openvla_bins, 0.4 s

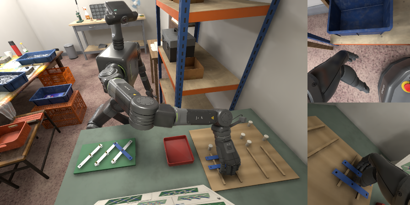R 310 268 597, 6 76 64, 23 62 -75, 25, tips 15 27 125, 21 67 126, 4 67 126, -13 68 122, -28 69 109. L -21 70 1663, -27 94 22, -68 -3 -73, 96, tips 15 12 123, 21 -106 124, 4 -106 125, -13 -107 122, -28 -104 102. Base. Camera 1472, -6 -76 -65

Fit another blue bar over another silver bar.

128 128 128 128 128 128 35 128 133 128 128 123 128 128 123 128 128 123 128 128 124 128 128 128 128 128 128 128 255 128 128 128 128 128 128 128 128 128 128 128 128 128 128 128 128 128 128
